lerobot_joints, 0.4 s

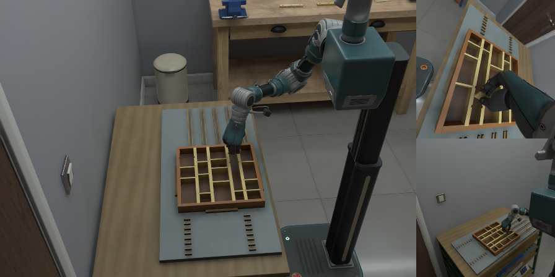R joints 12 29 -34 115 37 -82 -28, 405 -68 925, 2 -26 -97, 36 90 -23, 1, tips 14 40 124, 23 55 126, 6 56 125, -10 42 56, -22 42 51. Torso joints 863. Base. Camera 574 1251 2147, -3 -75 -66, -100 6 -2
{"j1.pos": 11.9, "j2.pos": 28.7, "j3.pos": -34.3, "j4.pos": 114.7, "j5.pos": 36.8, "j6.pos": -82.2, "j7.pos": -28.1, "grip.pos": 1, "thumb_x.pos": 14.5, "thumb_y.pos": 39.9, "thumb_z.pos": 124.4, "index_x.pos": 23.5, "index_y.pos": 55.3, "index_z.pos": 125.7, "middle_x.pos": 6.0, "middle_y.pos": 56.0, "middle_z.pos": 125.0, "ring_x.pos": -10.1, "ring_y.pos": 42.4, "ring_z.pos": 56.2, "little_x.pos": -22.0, "little_y.pos": 41.5, "little_z.pos": 50.9, "t1.pos": 863.5, "forward.pos": 0.0, "left.pos": 0.0, "turn_left.pos": 0.0}

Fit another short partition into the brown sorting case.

{"j1.pos": 17.2, "j2.pos": 25.9, "j3.pos": -40.4, "j4.pos": 109.5, "j5.pos": 38.1, "j6.pos": -82.7, "j7.pos": -36.9, "grip.pos": 0, "thumb_x.pos": 16.8, "thumb_y.pos": 58.2, "thumb_z.pos": 117.1, "index_x.pos": 21.4, "index_y.pos": 45.7, "index_z.pos": 122.1, "middle_x.pos": 5.5, "middle_y.pos": 47.8, "middle_z.pos": 120.8, "ring_x.pos": -10.5, "ring_y.pos": 41.8, "ring_z.pos": 56.9, "little_x.pos": -21.4, "little_y.pos": 41.7, "little_z.pos": 51.5, "t1.pos": 863.5, "forward.pos": 0.0, "left.pos": 0.0, "turn_left.pos": 0.0}
